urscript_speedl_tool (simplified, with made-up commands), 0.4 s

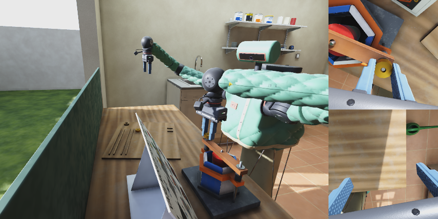R -126 169 1403, 0 100 0, -38 0 92, 110. L 179 308 622, 0 100 0, -51 0 86, 27. Camera 1344, 1 32 95, 100 -3 0

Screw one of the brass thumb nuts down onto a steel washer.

right: speedl(in_tool([0.000, 0.000, 0.000, 0.00, 0.00, 0.00]), a=5)
right: rq_move(0)
left: speedl(in_tool([0.000, -0.001, 0.000, 0.00, 0.00, 2.05]), a=5)
left: rq_move(255)
